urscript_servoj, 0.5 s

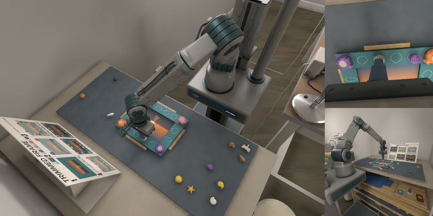R joints -17 36 -41 106 32 49 -40, 541 -116 58, 1 0 -100, 0 -100 0, 0. Torso joints 495. Base. Camera 817 228 864, -45 -37 -82, -59 81 -4
servoj([-0.3019, 0.6360, -0.7221, 1.8486, 0.5506, 0.8612, -0.6961])
rq_move(255)
set_torso([0.495])
set_base([0.000, 0.000, 0.0000])

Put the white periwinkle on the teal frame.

servoj([-0.4230, 0.5777, -0.7465, 1.8342, 0.4922, 0.9149, -0.5598])
rq_move(160)
set_base([0.000, 0.000, -0.0003])
